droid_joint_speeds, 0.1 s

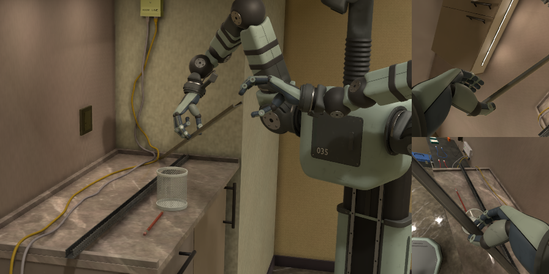R joints 157 3 -100 135 -67 -36 -19, 222 -411 207, -7 45 -89, 85 -44 -29, 21, tips 13 22 104, 20 55 105, 5 55 106, -9 34 53. L joints 139 33 68 142 0 49 -61, 374 -88 354, 60 -62 -51, -18 51 -84, 44, tips 12 -11 104, 18 -68 105, 3 -68 105, -10 -69 102. Torso joints 699. Camera 1569 872 609, -72 -66 -22, -68 73 2

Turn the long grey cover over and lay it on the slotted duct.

[-0.01, -0.01, 0.00, 0.03, 0.01, 0.01, -0.02, 0.93, 0.000, 0.020, 0.000, -0.005, -0.008, -0.010, 0.001, -0.014, -0.009, 0.000, 0.000, 0.000, 0.00, 0.00, 0.00, 0.00, 0.00, 0.00, 0.00, 0.45, 0.000, 0.000, 0.000, 0.000, 0.000, 0.000, 0.000, 0.000, 0.000, 0.000, 0.000, 0.000, 0.000]
